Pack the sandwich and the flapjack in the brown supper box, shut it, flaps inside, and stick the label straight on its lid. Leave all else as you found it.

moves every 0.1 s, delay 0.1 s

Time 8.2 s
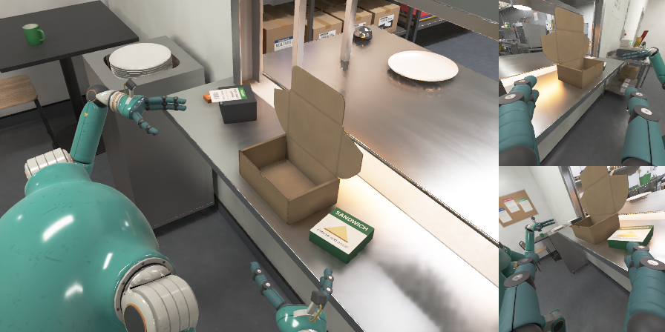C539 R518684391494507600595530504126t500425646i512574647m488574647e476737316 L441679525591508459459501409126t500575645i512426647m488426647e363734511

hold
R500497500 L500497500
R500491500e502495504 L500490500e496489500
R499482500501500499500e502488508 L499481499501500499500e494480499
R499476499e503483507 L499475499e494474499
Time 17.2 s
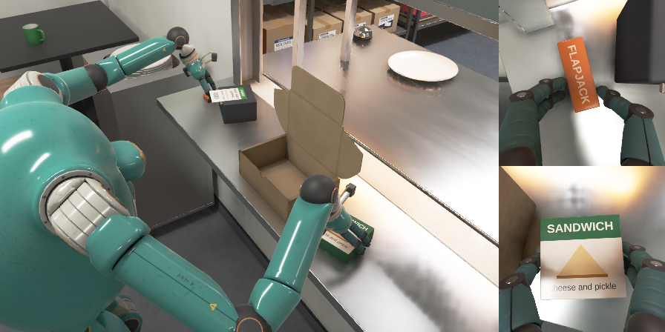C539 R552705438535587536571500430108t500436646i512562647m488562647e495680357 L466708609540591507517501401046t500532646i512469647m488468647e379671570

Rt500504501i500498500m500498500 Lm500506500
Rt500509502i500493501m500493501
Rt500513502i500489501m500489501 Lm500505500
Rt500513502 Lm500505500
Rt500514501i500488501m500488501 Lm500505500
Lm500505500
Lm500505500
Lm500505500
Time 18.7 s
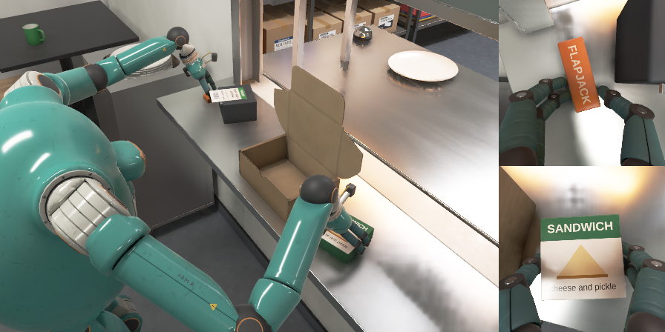C539 R552705438535587536571500430104t500438646i512560647m488560647e495680357 L466708608540591507517501401039t500530645i512470646m488477647e379671570

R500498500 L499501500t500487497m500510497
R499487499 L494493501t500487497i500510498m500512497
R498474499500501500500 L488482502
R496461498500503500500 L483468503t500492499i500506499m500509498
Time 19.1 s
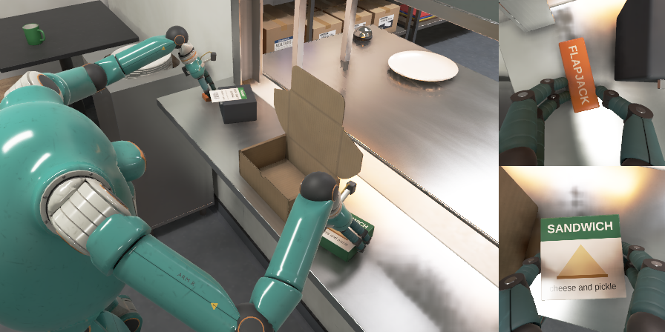C539 R552700438535587535571500429104t500438646i512560647m488560647e496677357 L464705609540591507517500401035t500528645i512475646m488476647e376670571

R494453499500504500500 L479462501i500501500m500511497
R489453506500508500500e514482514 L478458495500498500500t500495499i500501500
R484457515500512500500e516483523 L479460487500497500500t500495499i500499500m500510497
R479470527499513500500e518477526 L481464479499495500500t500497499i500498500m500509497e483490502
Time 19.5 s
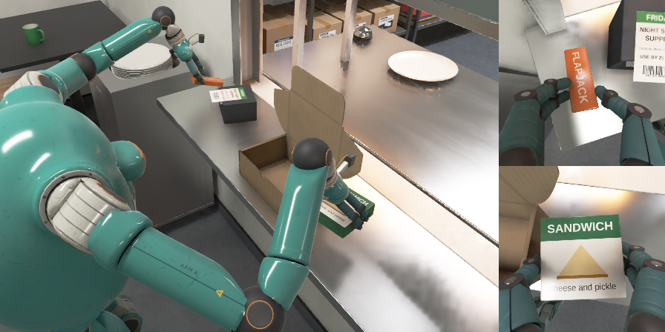C539 R547680441539586531562500421104t500438646i512560647m488560647e502669363 L454687607540591508519501402030t500525645i512477645m488480646e368662574

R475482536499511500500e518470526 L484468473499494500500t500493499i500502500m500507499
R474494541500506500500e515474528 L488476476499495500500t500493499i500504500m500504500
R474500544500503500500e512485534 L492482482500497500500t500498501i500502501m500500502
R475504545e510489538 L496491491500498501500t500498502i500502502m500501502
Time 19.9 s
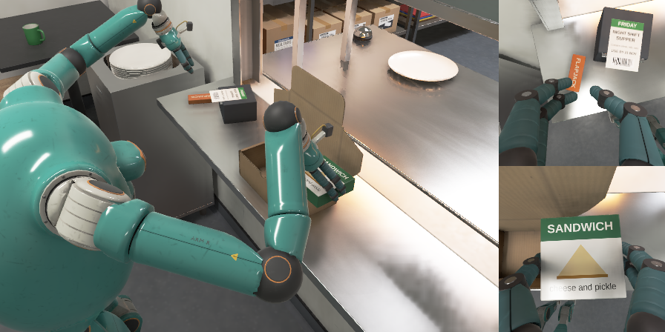C539 R536676458543587526553499415104t500439646i512560647m488560647e509659376 L449676597540591512527501404019t500519644i512479646m488487645e363659574

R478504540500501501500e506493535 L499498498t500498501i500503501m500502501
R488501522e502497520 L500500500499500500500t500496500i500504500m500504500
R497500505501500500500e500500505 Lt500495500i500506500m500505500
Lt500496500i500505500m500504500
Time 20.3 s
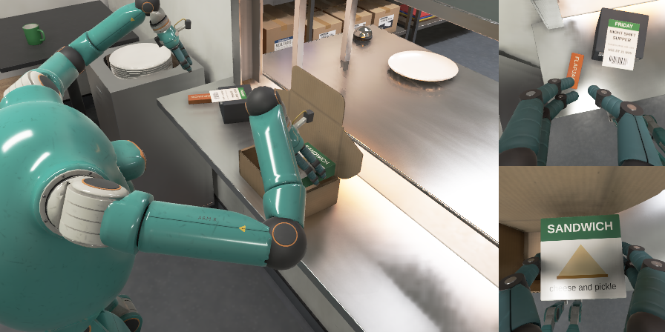C539 R531677469543587525552500414104t500438646i512560647m488560647e511657386 L448675597539591511528500404013t500516645i512482647m488489646e363659574

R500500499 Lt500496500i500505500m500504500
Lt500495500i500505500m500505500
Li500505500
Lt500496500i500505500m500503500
